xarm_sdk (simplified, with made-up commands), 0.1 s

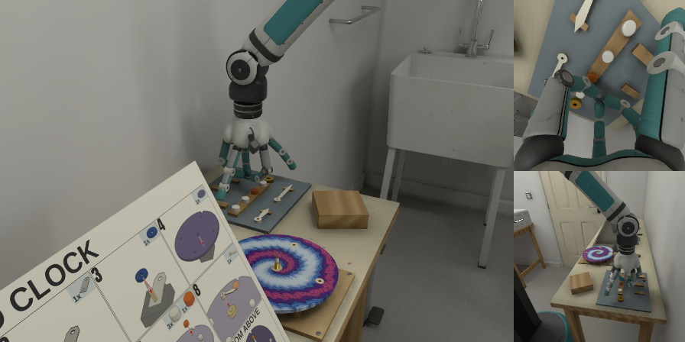R 687 85 44, 0 -1 -100, 96 -28 0, 16, tips 0 -16 133, 109 -36 133, 10 13 133, -9 13 133, -105 -34 135. Base. Camera 193 906 524, 45 -78 -43, -86 -50 1
arm.set_servo_cartesian([687.3, 85.3, 43.8, 179.8, 0.4, 73.8])
arm.set_gripper_position(85)
arm.move_thumb(0.0, -15.7, 132.6)
arm.move_index(108.8, -35.7, 132.9)
arm.move_middle(9.6, 12.9, 132.6)
arm.move_ring(-9.3, 12.9, 132.7)
arm.move_little(-105.4, -34.3, 135.3)
base.move(0.0, 0.0, 0.0)

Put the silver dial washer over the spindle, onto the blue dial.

arm.set_servo_cartesian([651.1, 129.4, 51.7, 179.9, 0.4, 73.3])
arm.set_gripper_position(72)
arm.move_thumb(0.0, -14.6, 131.9)
arm.move_index(108.7, -35.8, 133.1)
arm.move_middle(8.8, 11.9, 132.0)
arm.move_ring(-8.3, 12.0, 132.0)
arm.move_little(-105.9, -34.4, 134.6)
